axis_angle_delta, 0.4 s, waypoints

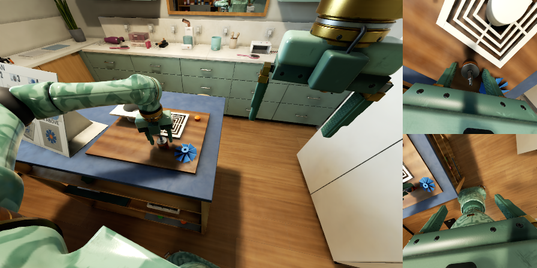R 411 -53 1108, 0 0 -100, 0 -100 0, 110. L 454 294 866, 0 -1 -100, 51 -86 1, 60. Base. Camera 190 28 1262, 64 24 -73, 35 -94 0

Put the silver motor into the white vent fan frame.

right position: 0.0 0.0 -0.1
left position: 0.1 0.0 0.1; rotation: -1.00 0.01 -0.07 0.7; gripper: 0.0
base: 0.0 0.0 0.0
